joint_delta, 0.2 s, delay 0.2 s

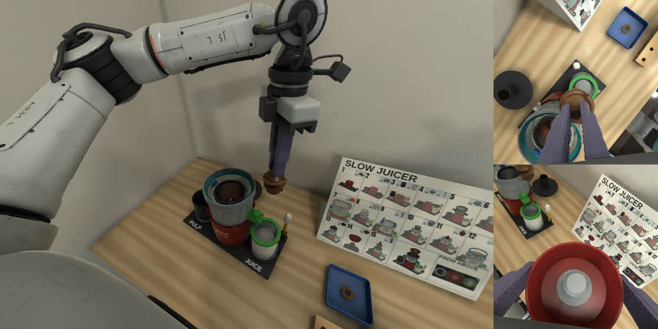R joints 95 97 -42 136 -54 90 -170, 296 -275 409, 44 37 -82, 64 -77 0, 123. L joints 112 29 -89 94 -70 101 21, 443 112 338, 0 0 -100, -72 -69 0, 15. Torso joints 364. Base. Camera 147 39 585, 70 35 -62, 45 -89 0

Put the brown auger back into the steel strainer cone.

R500500500500500501501490 L507647514562495547425494 B500500500
